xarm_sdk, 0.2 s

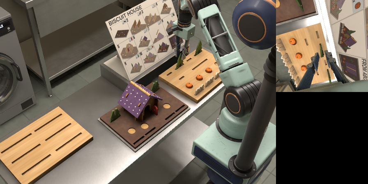R 537 -309 107, 0 -1 -100, 100 0 0, 26. Base. Camera -288 825 1196, 50 -51 -70, -71 -71 0
arm.set_servo_cartesian([537.1, -308.8, 107.0, 179.8, 0.3, 90.1])
arm.set_gripper_position(161)
base.move(0.0, 0.0, 0.0)

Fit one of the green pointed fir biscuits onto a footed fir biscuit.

arm.set_servo_cartesian([537.1, -308.8, 108.0, 179.8, 0.3, 90.1])
arm.set_gripper_position(50)
base.move(0.0, 0.1, 0.0)
